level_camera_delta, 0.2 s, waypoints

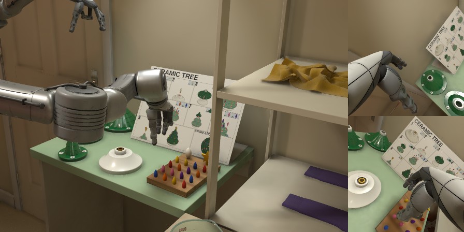R -40 520 1171, -1 100 0, 28 0 96, 67, tips 11 6 134, 26 89 136, 6 90 135, -10 44 72. L -329 245 1555, 0 100 0, -82 0 -57, 104, tips 9 10 133, 26 -112 135, 6 -113 135, -11 -44 72. Base. Camera 655, 1 36 93, 100 -2 0

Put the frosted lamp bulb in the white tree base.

R525510513500493499482t502510500i500490500m500489500r500499501 L500500500500500500500t500500500i500500500r500500500 B500500500
